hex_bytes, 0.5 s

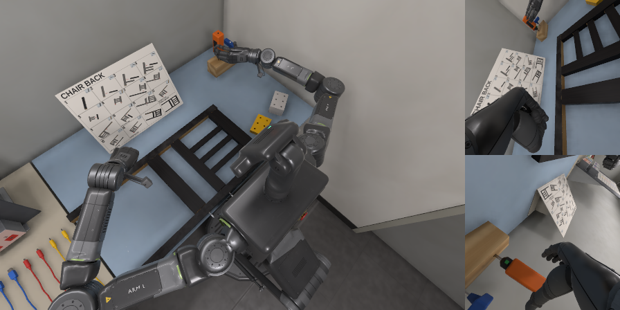R 17 743 914, -53 11 84, -84 9 -54, 91, tips 15 -9 124, 21 97 125, 4 97 125, -13 99 121, -28 94 108. L -319 778 309, -25 97 5, -17 0 -99, 0, tips 21 -44 80, 17 -48 125, 6 -44 75, -10 -41 66, -22 -39 60. Base. Camera 930, 6 90 43, 100 -7 0

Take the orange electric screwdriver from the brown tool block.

8BA818A988008008005328008608047FE79E80080179780180078B8018007BB8127FC7FC804800800800FFF800800800800800800800800800800800800800800800800800800
